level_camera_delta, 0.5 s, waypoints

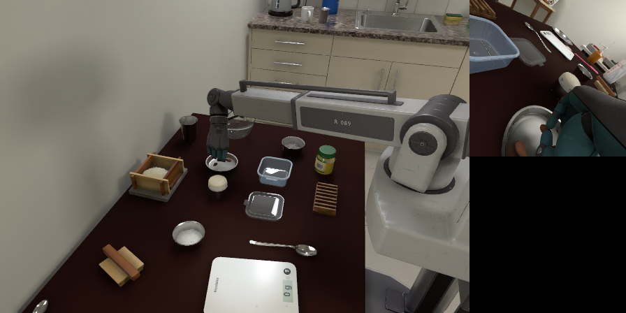R -43 744 1002, 0 100 -6, 0 -6 -100, 0, tips 18 37 104, 19 56 103, 6 33 79, -8 29 71, -17 30 62. Base. Camera 768, 0 58 81, 100 0 0

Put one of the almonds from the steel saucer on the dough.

R500483500t500503498i500498499m501499494r500499495l500501497
